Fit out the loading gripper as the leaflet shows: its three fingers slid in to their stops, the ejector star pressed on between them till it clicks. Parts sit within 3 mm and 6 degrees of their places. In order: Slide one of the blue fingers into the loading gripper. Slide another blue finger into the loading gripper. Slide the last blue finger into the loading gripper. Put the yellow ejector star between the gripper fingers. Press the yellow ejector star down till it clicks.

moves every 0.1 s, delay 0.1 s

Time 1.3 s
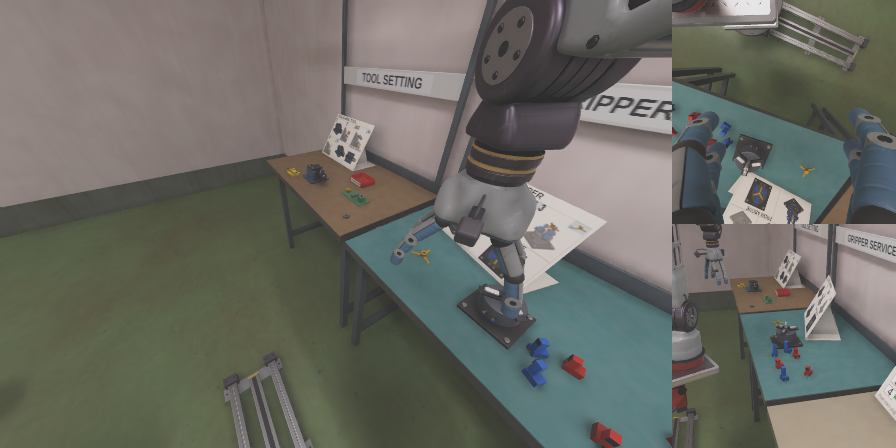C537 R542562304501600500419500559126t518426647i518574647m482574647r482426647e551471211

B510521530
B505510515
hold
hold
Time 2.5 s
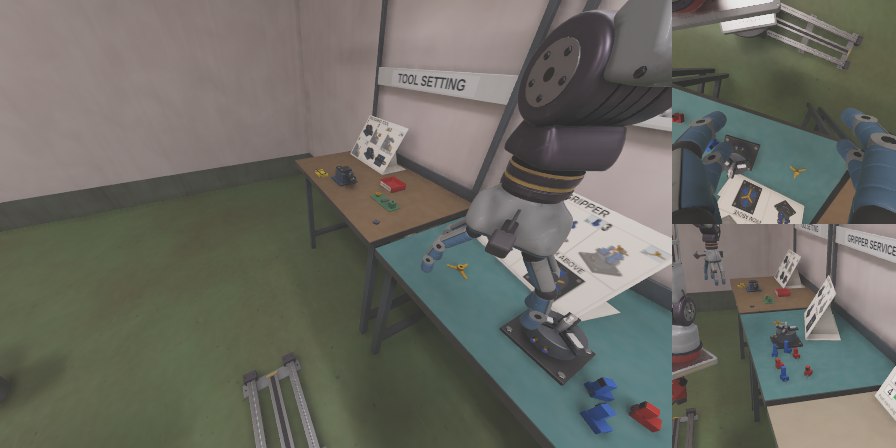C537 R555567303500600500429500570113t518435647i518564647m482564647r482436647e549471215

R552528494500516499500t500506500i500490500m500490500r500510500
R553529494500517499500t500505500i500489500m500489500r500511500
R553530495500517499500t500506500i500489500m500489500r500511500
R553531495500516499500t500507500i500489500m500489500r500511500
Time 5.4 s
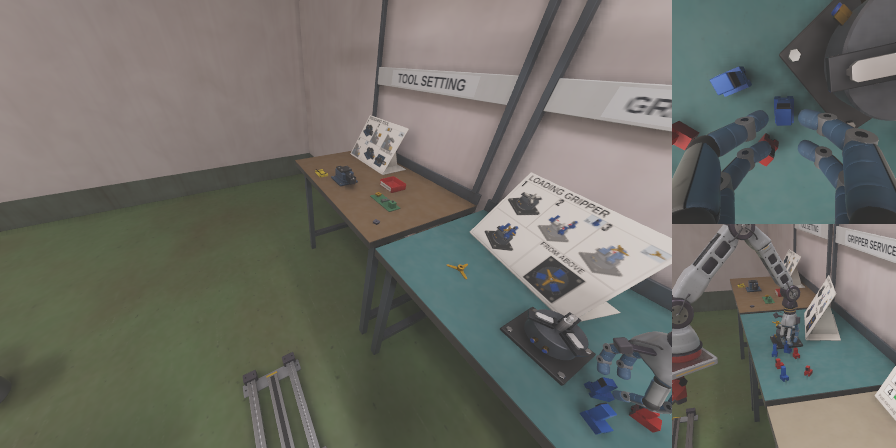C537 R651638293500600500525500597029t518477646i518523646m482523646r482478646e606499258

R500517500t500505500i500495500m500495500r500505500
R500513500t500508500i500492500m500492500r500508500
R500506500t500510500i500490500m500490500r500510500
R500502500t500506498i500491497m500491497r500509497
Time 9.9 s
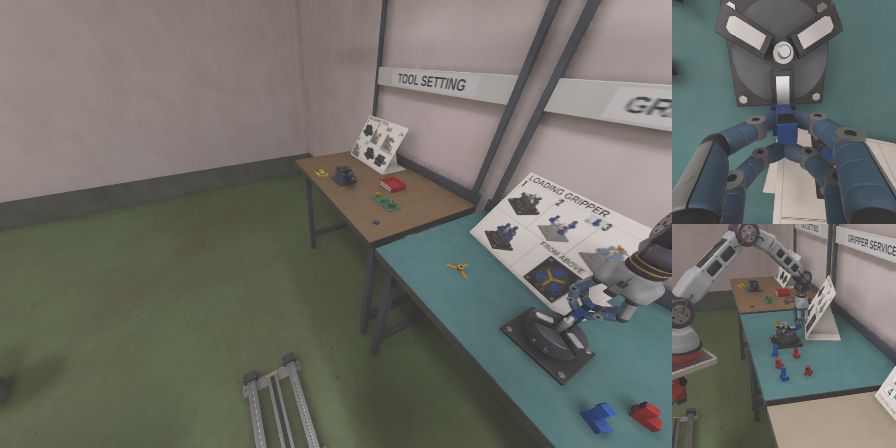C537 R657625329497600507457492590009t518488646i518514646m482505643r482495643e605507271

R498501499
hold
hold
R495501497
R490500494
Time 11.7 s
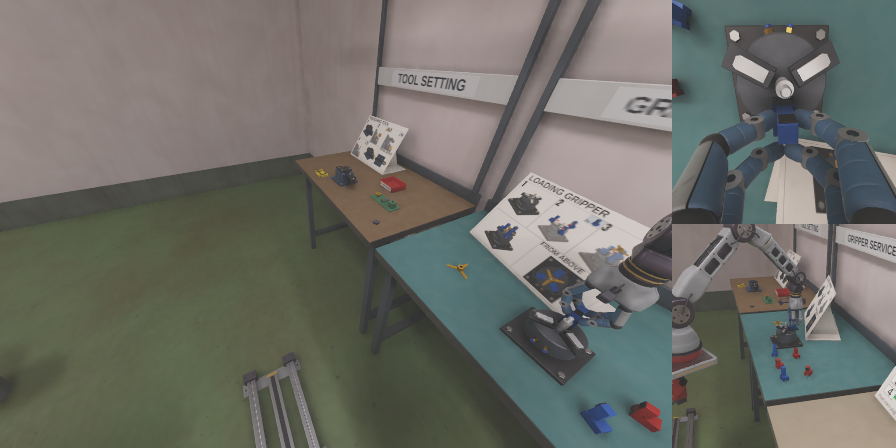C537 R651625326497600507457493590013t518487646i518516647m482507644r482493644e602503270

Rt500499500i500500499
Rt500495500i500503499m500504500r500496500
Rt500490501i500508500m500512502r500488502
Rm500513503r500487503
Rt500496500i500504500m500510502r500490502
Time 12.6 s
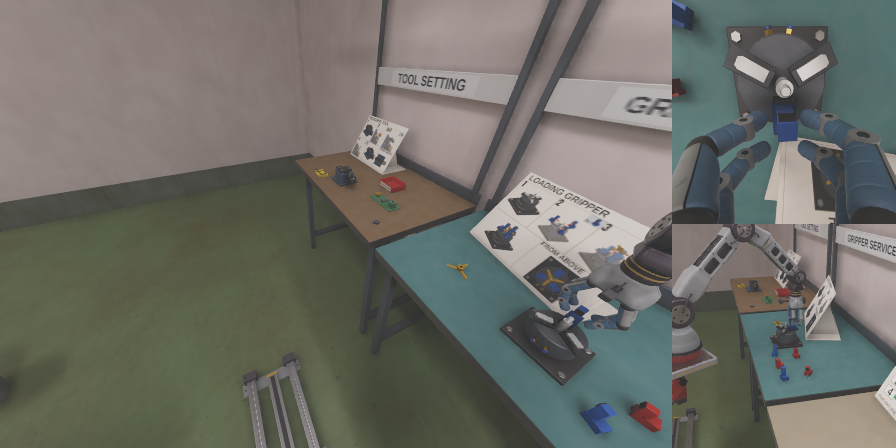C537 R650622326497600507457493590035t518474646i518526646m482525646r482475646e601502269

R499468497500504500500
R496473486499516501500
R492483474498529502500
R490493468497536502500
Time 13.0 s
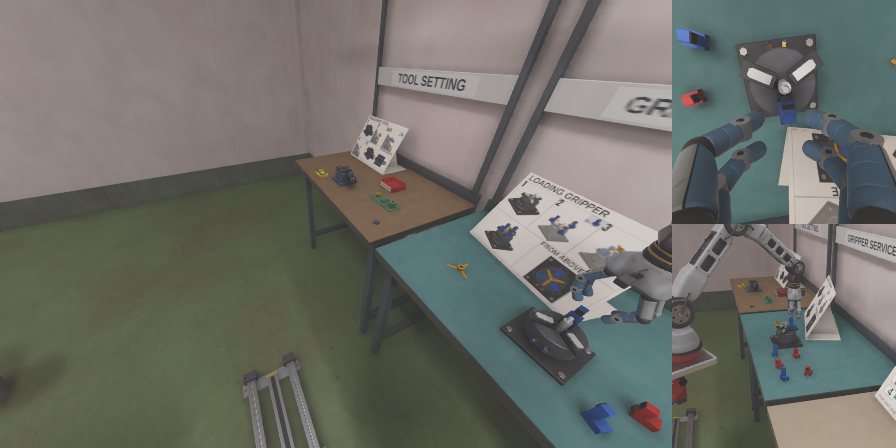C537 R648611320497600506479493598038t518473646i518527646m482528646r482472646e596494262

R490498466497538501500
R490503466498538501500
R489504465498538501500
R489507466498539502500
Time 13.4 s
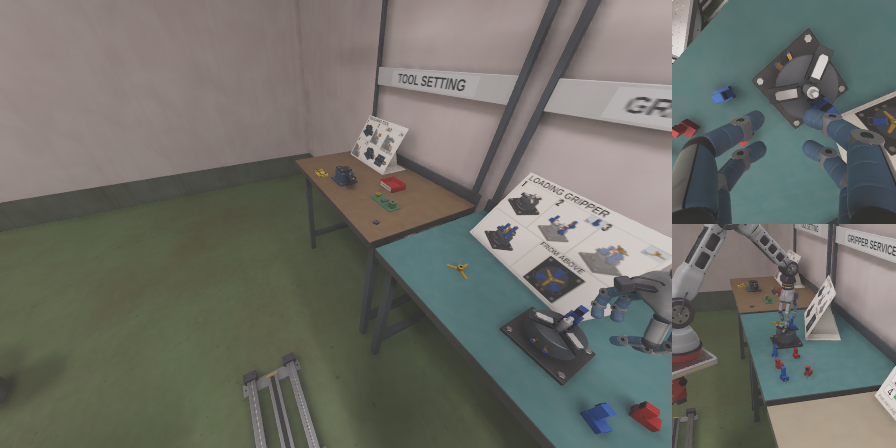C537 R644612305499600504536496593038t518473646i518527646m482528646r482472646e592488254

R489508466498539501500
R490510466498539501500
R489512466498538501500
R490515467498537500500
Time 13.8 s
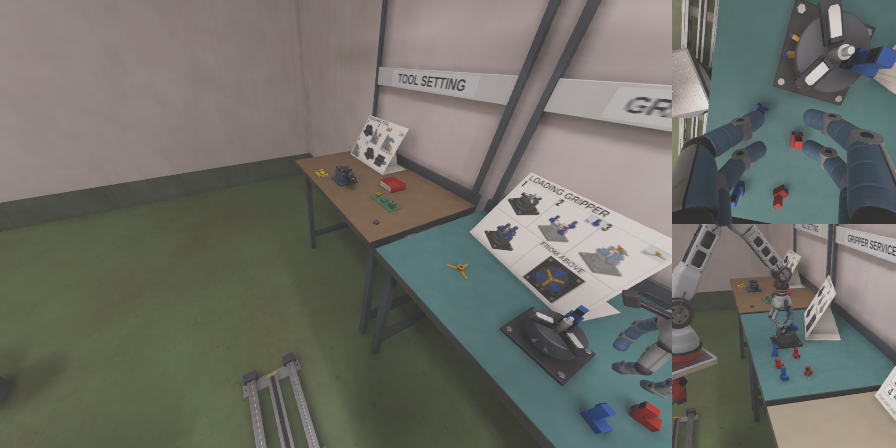C537 R639616290499600503582499558038t518473646i518527646m482528646r482472646e590485248

R490517469498535500500
R492519473498530500500
R493520478498524500500
R495520486499516500500
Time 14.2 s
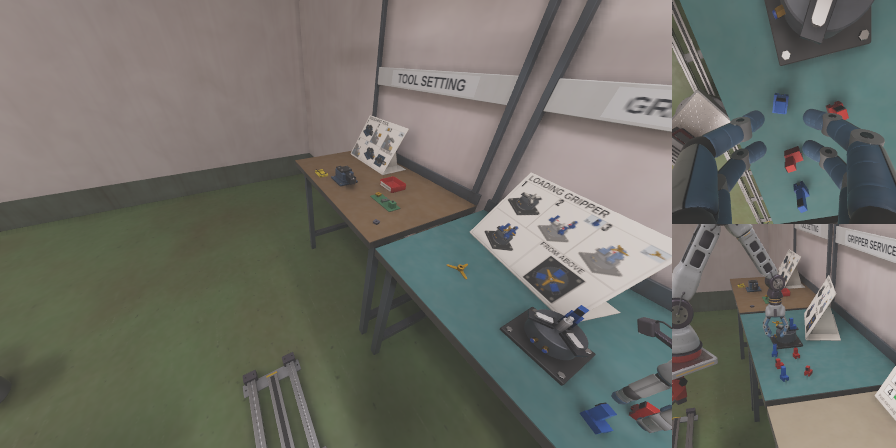C537 R636623279500600501598500519038t518473646i518527646m482528646r482472646e590485246

R498516493500508500500
R500509498500503500500
R499503499
hold
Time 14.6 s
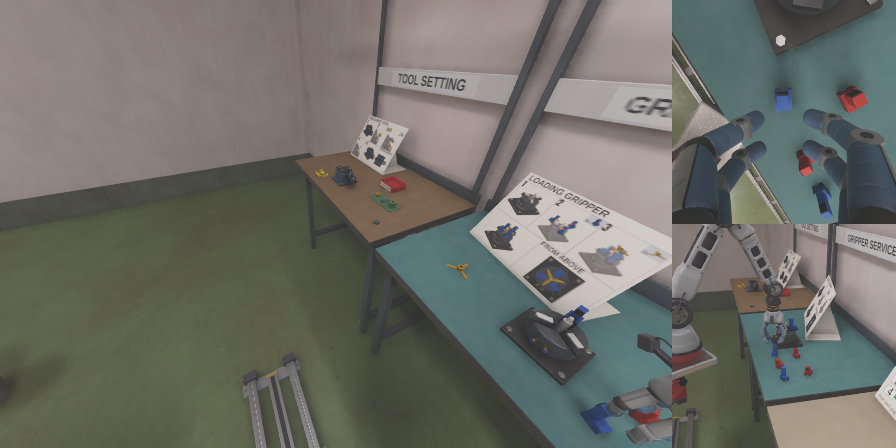C537 R635629276500600501600500508038t518473646i518527646m482528646r482472646e594487247

R500500500
R500501500
R500507501
R500514501499499500500
R500523501
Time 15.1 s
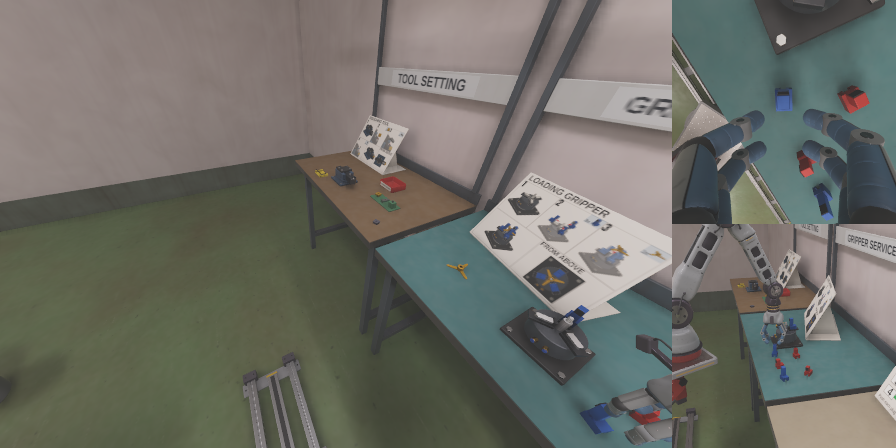C537 R635630276500600501600500508038t518473646i518527646m482528646r482472646e595487248

R500529501500499500500
R500530500
R500526500i500499500
R500521500t500504500i500496500m500496500r500504500
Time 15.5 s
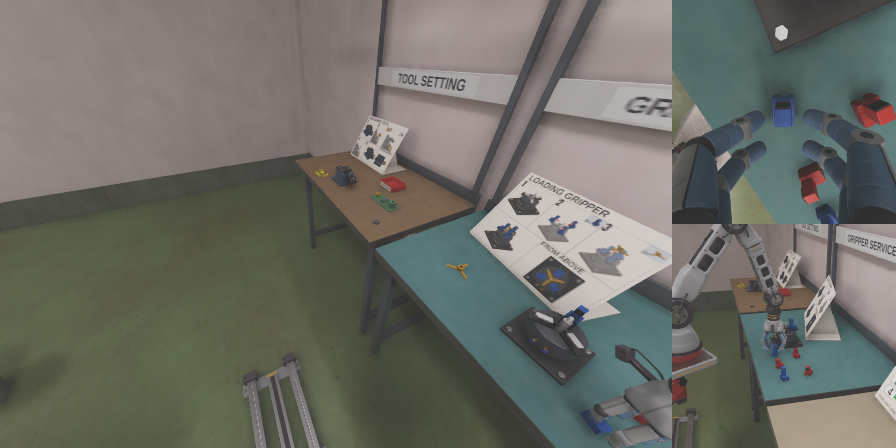C537 R635642277500600500600500509038t518473646i518527646m482528646r482472646e602494253

R500516500t500507500i500492500m500493500r500507500
R500509499t500510500i500490500m500490500r500510500
R500503500t500503500i500494499m500495499r500505499
Rt500509497i500486495m500486496r500514496
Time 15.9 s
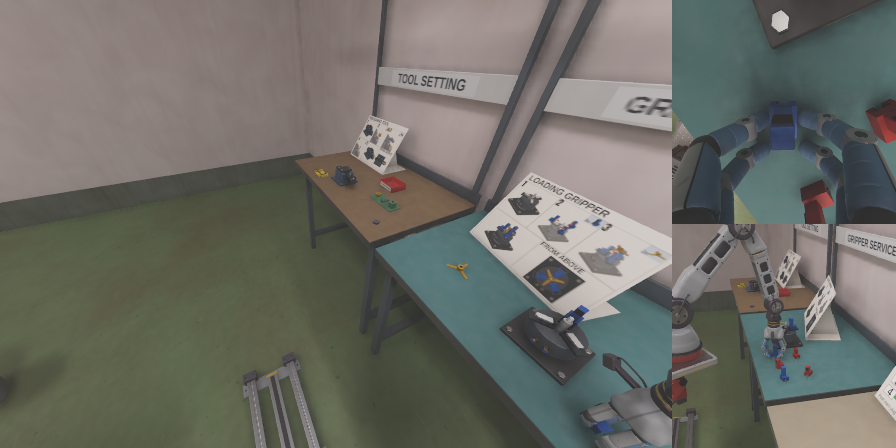C537 R635649277500600500600500509023t518481646i518520647m482520646r482480646e607499257

Rt500515494i500477490m500479491r500521491
Rt500518492i500475488m500478490r500522490
Rt500520492i500473488m500484493r500516493
R500499500m500488495r500512495
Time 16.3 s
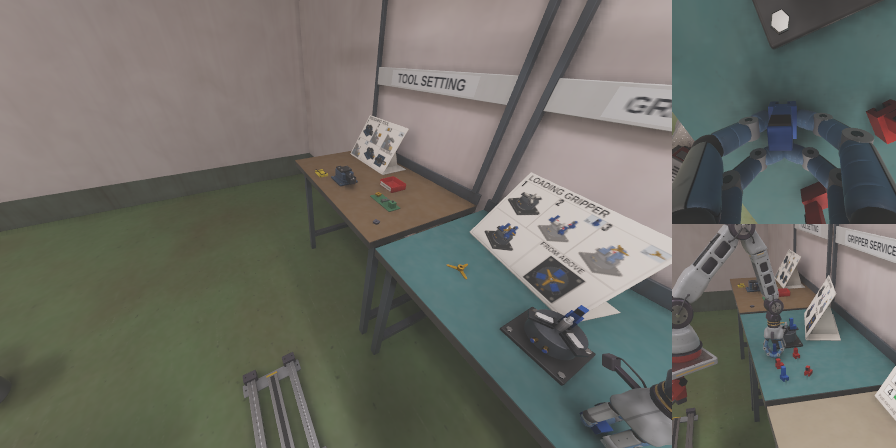C537 R635649277500600500600500509020t518481646i518518645m482506641r482494641e607499257

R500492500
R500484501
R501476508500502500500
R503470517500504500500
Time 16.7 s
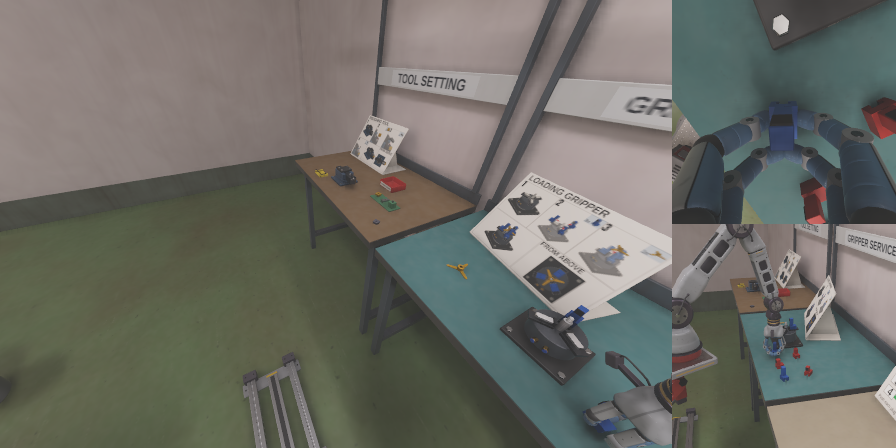C537 R635645277500600500600500509020t518482646i518518646m482506641r482494641e605496255

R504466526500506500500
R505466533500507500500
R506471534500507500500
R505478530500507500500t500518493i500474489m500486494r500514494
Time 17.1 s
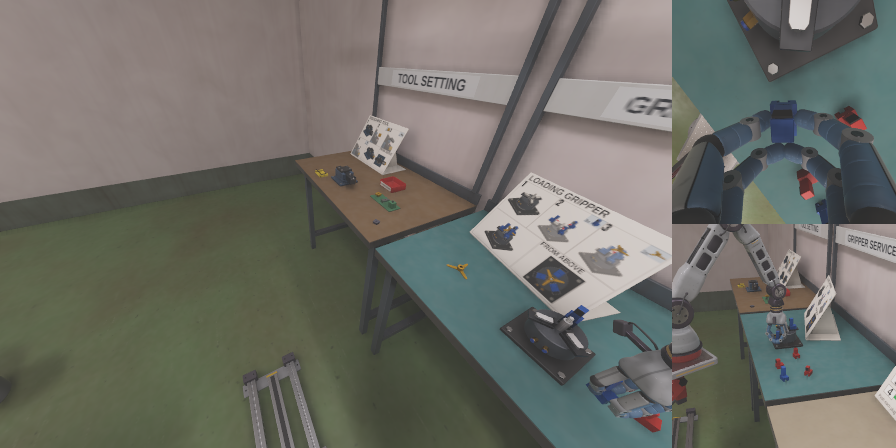C537 R637630289500600500600500500010t518487645i518513644m482506641r482494641e595490255

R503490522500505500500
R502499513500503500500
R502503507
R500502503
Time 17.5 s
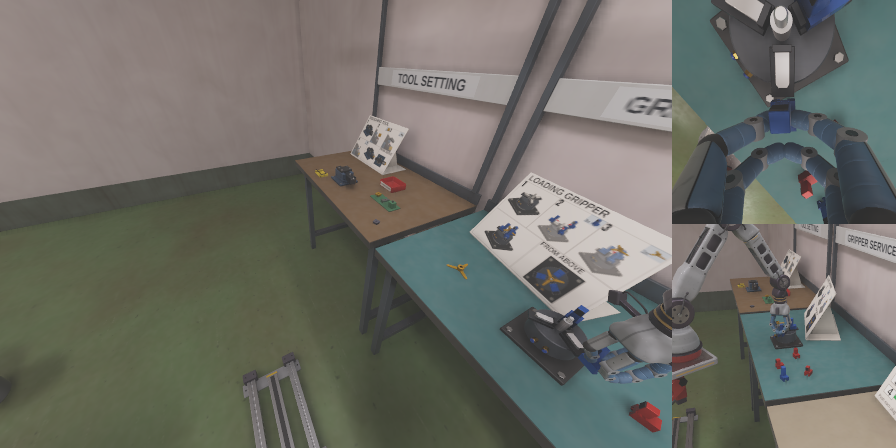C537 R638626297500600499600500493010t518486645i518512645m482505642r482495642e594491257

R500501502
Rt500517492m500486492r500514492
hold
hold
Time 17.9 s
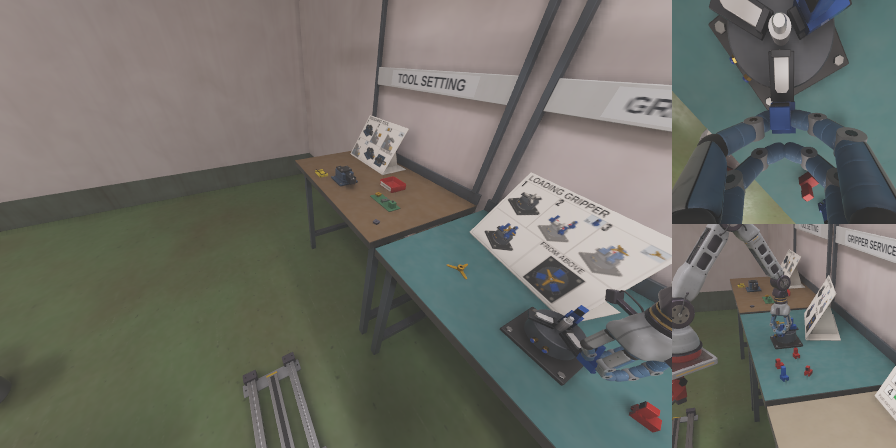C537 R638627298500600499600500493010t518486645i518512645m482505642r482495642e594491257

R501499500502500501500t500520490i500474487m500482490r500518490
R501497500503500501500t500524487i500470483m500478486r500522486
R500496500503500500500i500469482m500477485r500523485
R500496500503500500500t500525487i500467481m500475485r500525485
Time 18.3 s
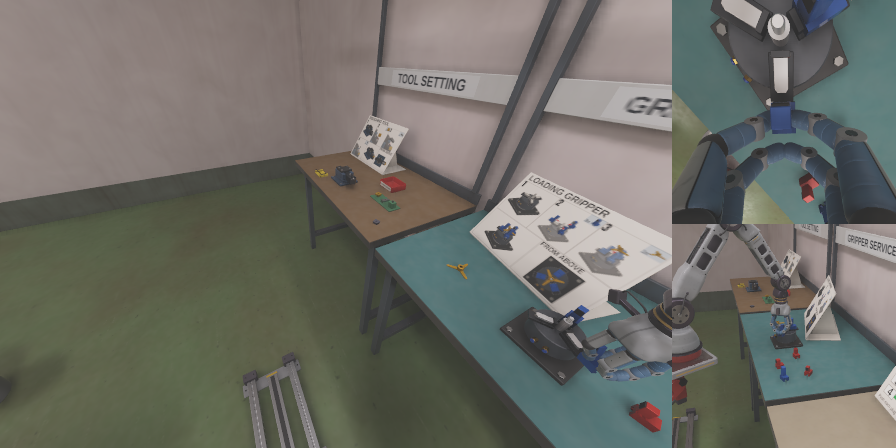C537 R638626298499600502600501493009t518487645i518512645m482505642r482495642e594490256

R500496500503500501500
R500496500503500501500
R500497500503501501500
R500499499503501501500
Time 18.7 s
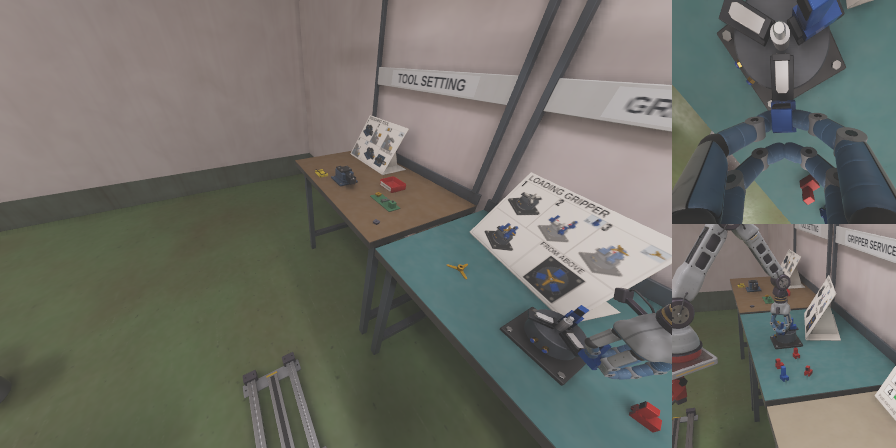C537 R638624298499600506600502493009t518487645i518513645m482505642r482495642e594490255

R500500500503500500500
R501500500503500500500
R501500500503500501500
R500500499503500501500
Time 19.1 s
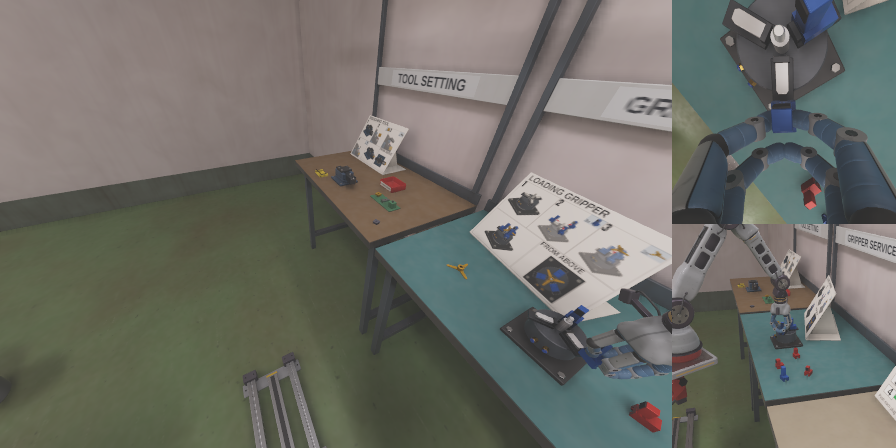C537 R638624298498599510600503492009t518487645i518513645m482505642r482495642e594489253

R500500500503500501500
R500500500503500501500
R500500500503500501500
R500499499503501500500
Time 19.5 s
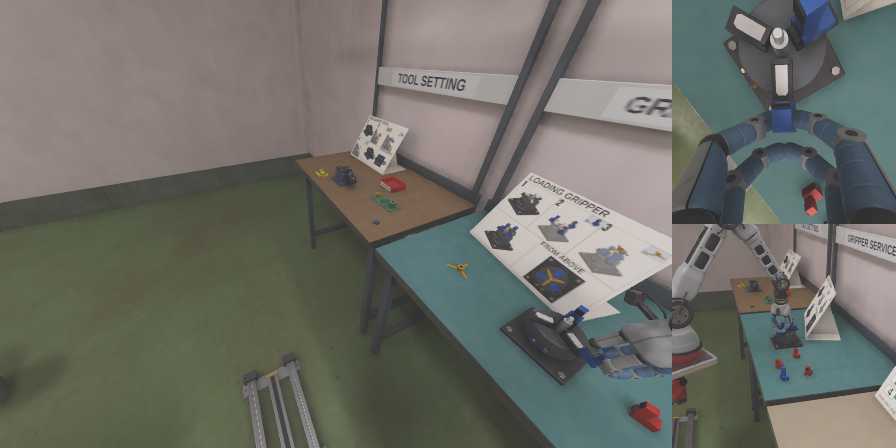C537 R638624298496599515600505492009t518487645i518513645m482505642r482495642e595489252

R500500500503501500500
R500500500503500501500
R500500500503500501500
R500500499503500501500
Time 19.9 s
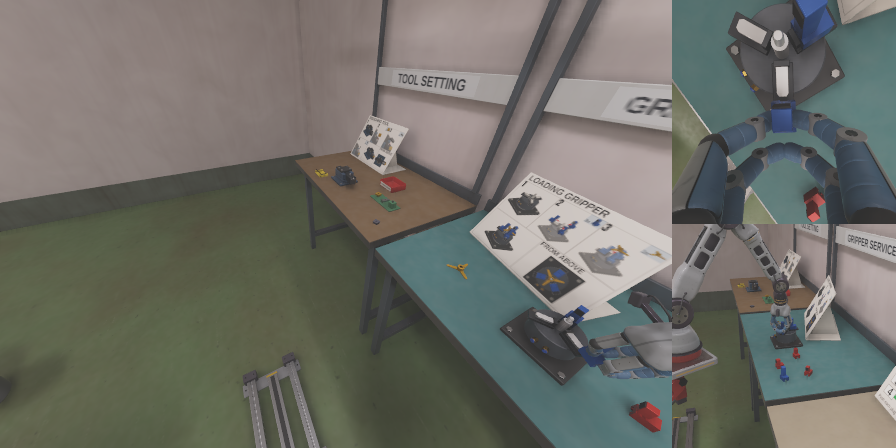C537 R638624298496598519600506492009t518487645i518513645m482505642r482495642e595489251

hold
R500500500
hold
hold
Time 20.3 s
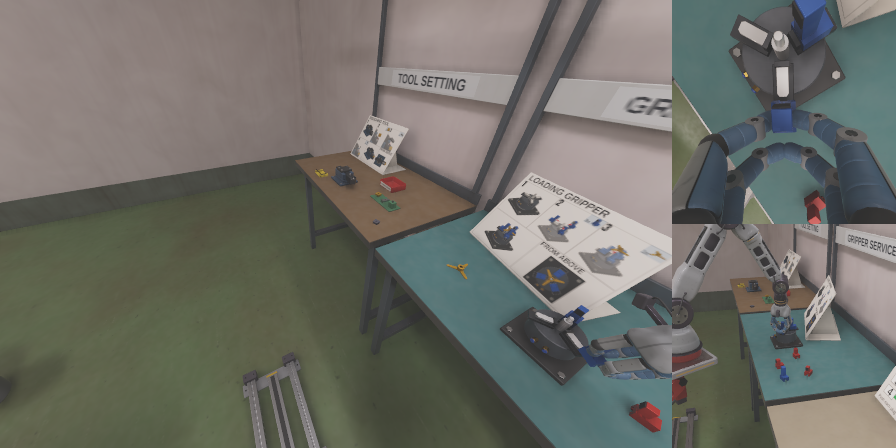C537 R638624298495598522599507492009t518487645i518513645m482505642r482495642e595489250

R500501500499500499500
R499502501498501499500
R498503501497501499500
R499503501497501498500
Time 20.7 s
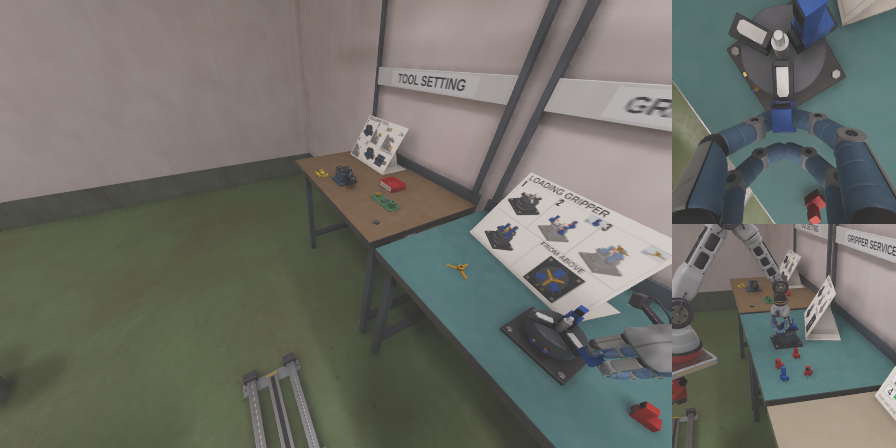C537 R638625298496598520599506491009t518487645i518513645m482505642r482495642e595489251

R500503501497501498500
R499503502497500499500
R499502504
R500501506
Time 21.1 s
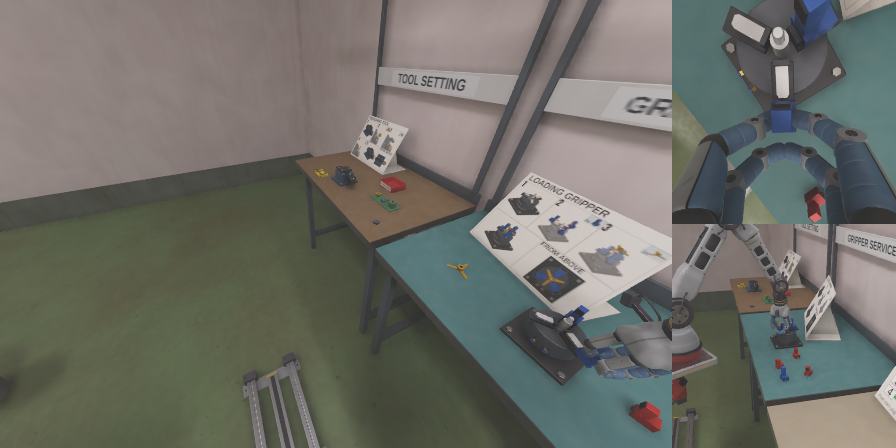C537 R638626299498599515600503491009t518487645i518513645m482505642r482495642e595489253

R501501508
R501501508
R500501505
hold
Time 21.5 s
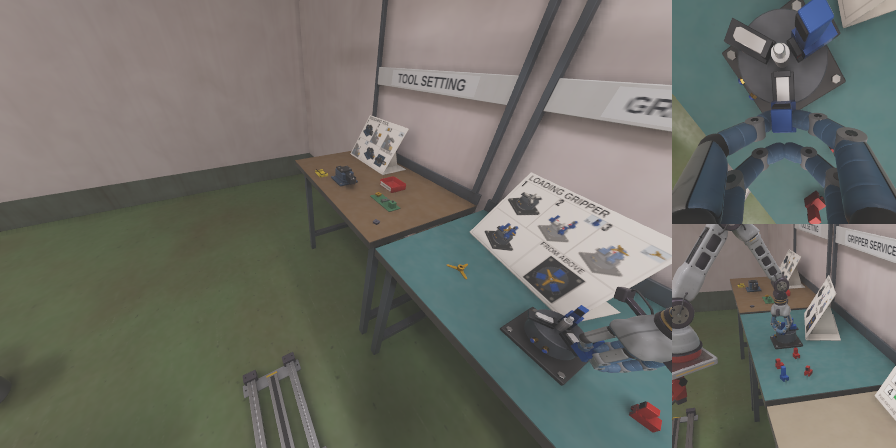C537 R638626302498599515600503491009t518487645i518513645m482505642r482495642e595490254

hold
R500501506
R501501512
R501500513
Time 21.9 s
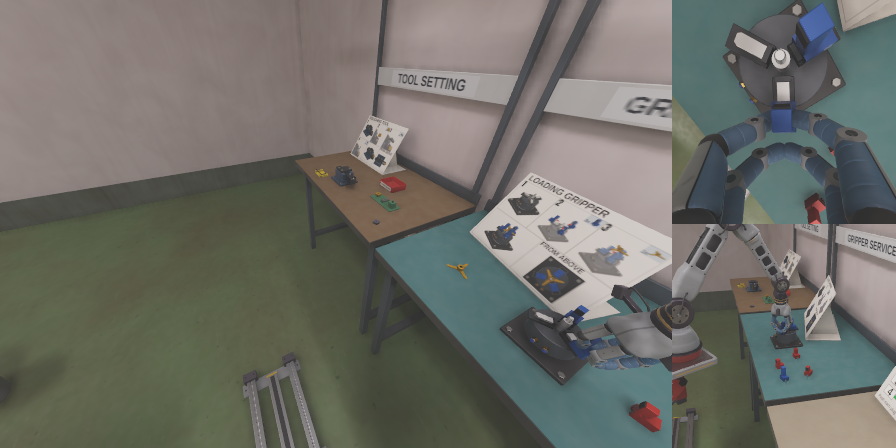C537 R638626304498599515600503491009t518487645i518513645m482505642r482495642e595490255

R501500511
R501500509
R501500507
R500500504
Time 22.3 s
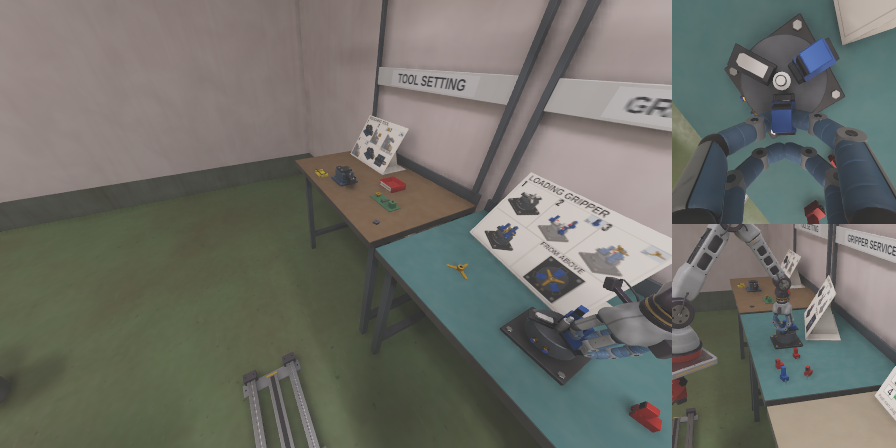C537 R638626308498599515600503491009t518487645i518513645m482505642r482495642e595492257

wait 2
R501501501t500513494i500482492m500487493r500513493
R501501500t501500500i500499500m500499500r500501500
Rt500499500i500501500m500501500r500499500
hold
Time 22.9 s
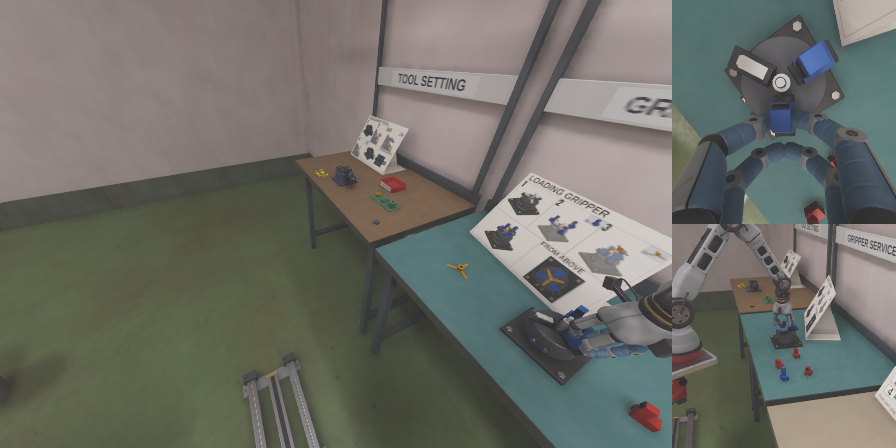C537 R639626308498599515600503491013t518485646i518514645m482507643r482493643e595492258

Rt500500499i500501500m500500499r500500499
Ri500501500m500500499r500500499
Rt500496499i500505500m500504500r500496500
Rt500492500i500509501m500511502r500489502
Rt500492501i500510501m500512503r500488503
R500499500t500497501i500504501m500509503r500491503
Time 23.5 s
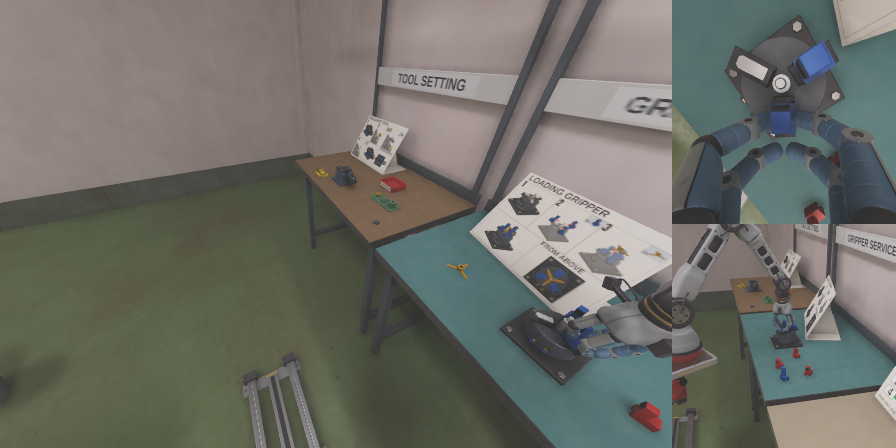C537 R639626308498599515600503491022t518481645i518518645m482511643r482489643e595492258

R500493500t500497501i500504501m500509502r500491502
R500484500t500496501i500504501m500509501r500491501
R500474498
R501469495499498499500
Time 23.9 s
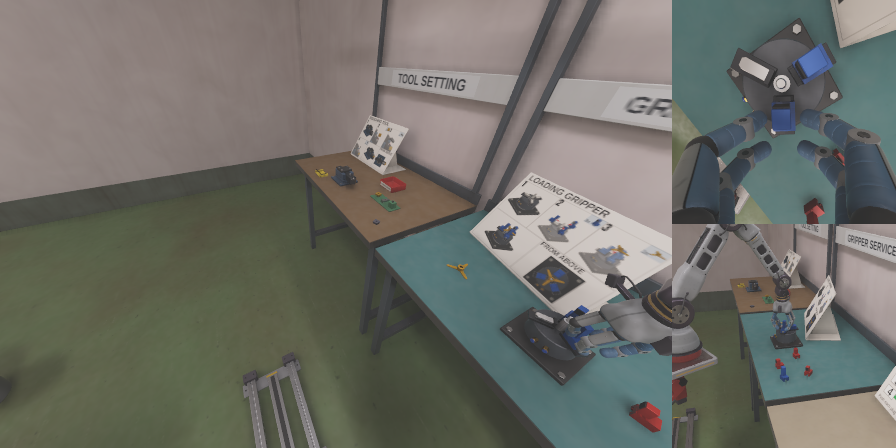C537 R638621308498599515600503491036t518474647i518526647m482525646r482475646e592489255

R506475478497493497500
R512486460494488495500
R515495448493484494500
R515501445492483494500
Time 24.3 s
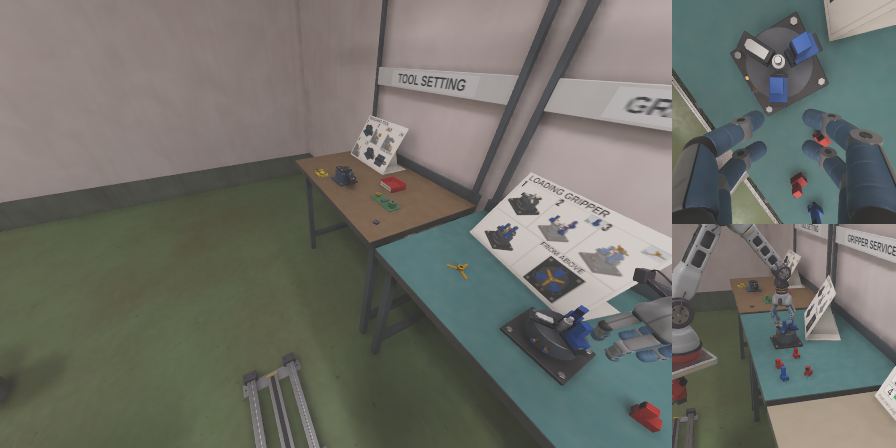C537 R642612296502600510600497504038t518473647i518527647m482527646r482473646e588484246

R516505444491483495500
R516507444490482495500
R516509444490482495500
R516510445490483495500
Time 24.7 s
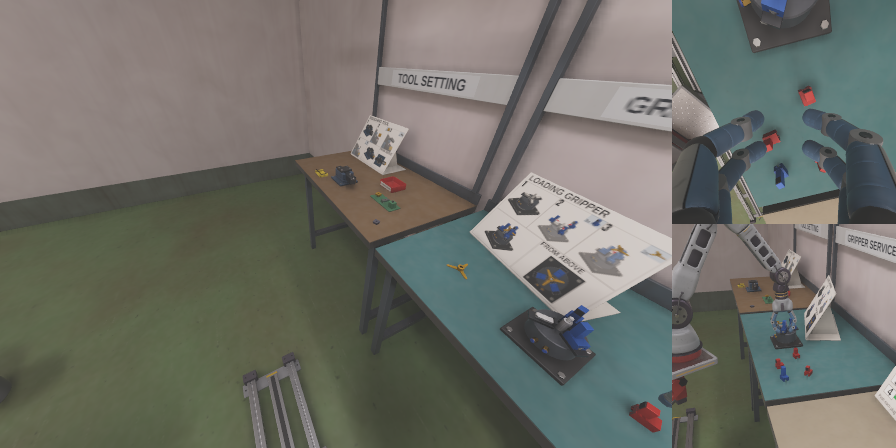C537 R648614274508600500596493527038t518473647i518527647m482527646r482473646e589482240

R515512445490483496500
R515512445490483497500
R515514447490484497500
R514514451490485497500
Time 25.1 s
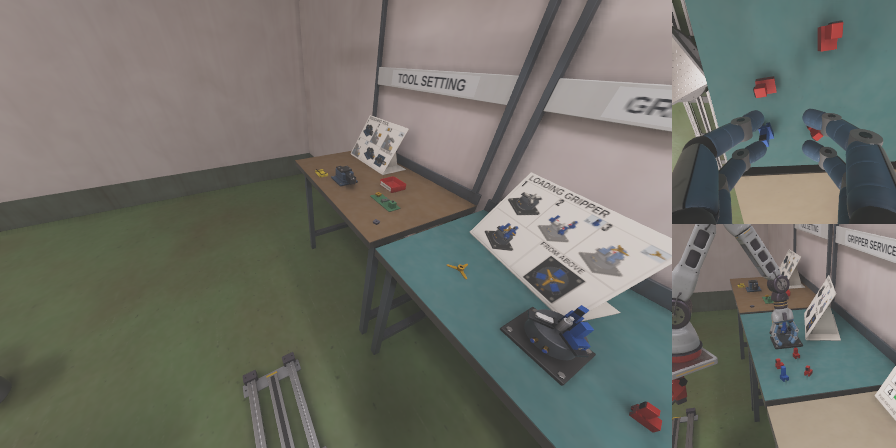C537 R656619247516598488584493554038t518473647i518527647m482527646r482473646e594483232

R511514459491488498500
R509514467493490499500
R507513477495493499500
R504511486497496499500
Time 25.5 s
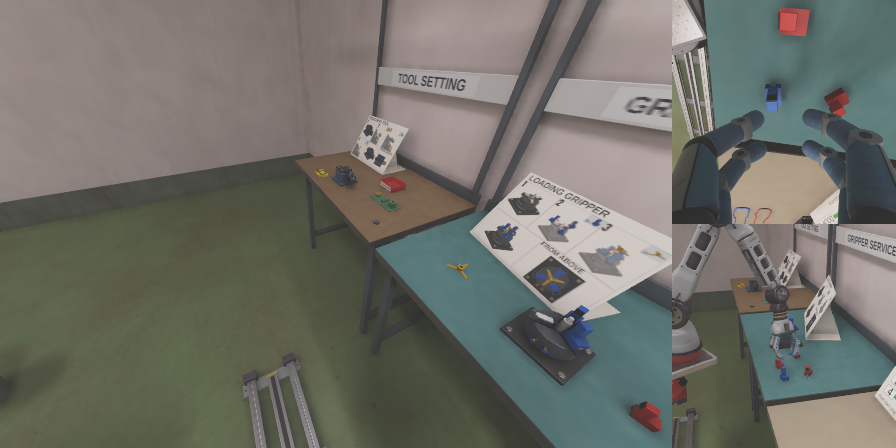C537 R660625230521596480573499569038t518473647i518527647m482527646r482473646e600485229

R502507494
hold
hold
hold
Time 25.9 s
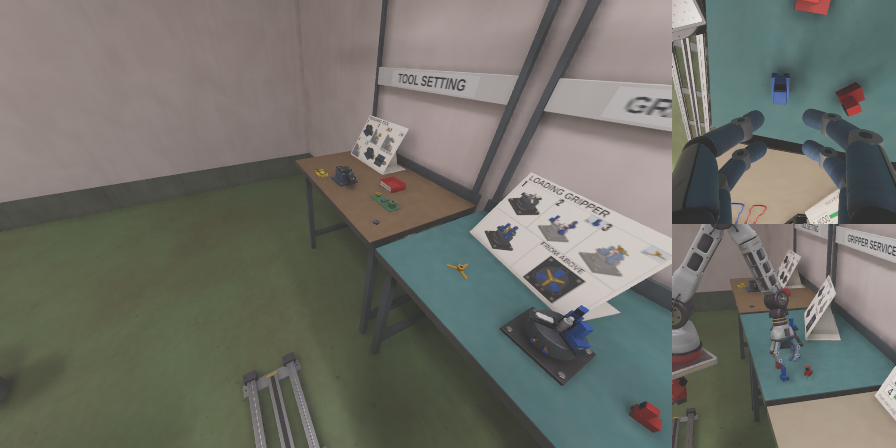C537 R661628227522595479571499570038t518473647i518527647m482527646r482473646e602486229

R499507499499502500500
R498516497499504500500
R498525497499504500500
R499529498500503500500
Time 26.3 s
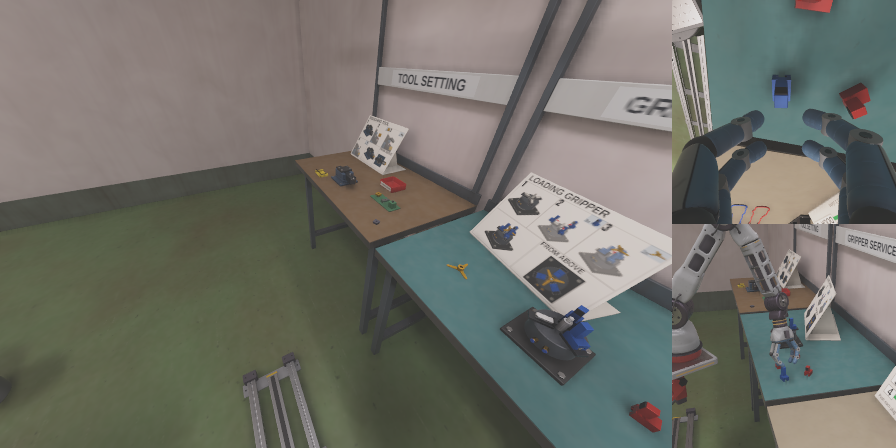C537 R661631226521595477573500568038t518473647i518527647m482527646r482473646e605488230

R499529500
R499526500t500502500i500498500m500499500r500501500
R500521500t500506500i500494500m500495500r500505500
R500516500t500509500i500491500m500492500r500508500
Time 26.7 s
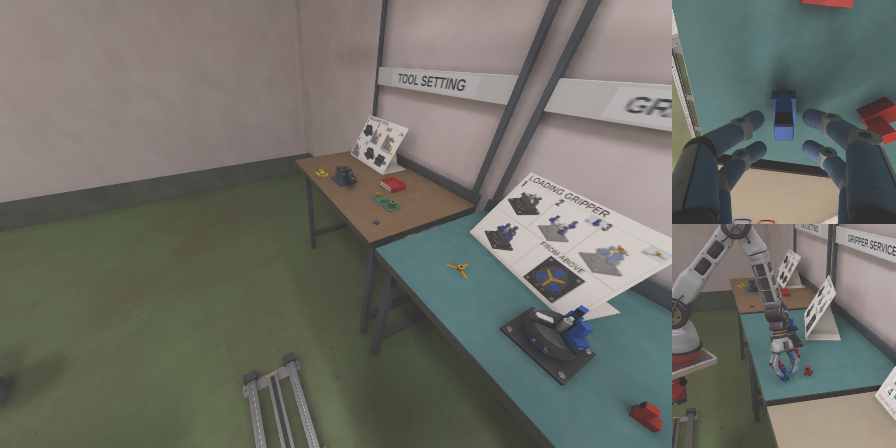C537 R660643226520595477575500566037t518473647i518527647m482527646r482473646e615496232

R499508500t500505500i500495500m500490500r500510500
Rt500505500i500495500m500496500r500504500
Rt500501500i500499500m500496500r500504500
R500501500t500508497i500489496m500492497r500508497
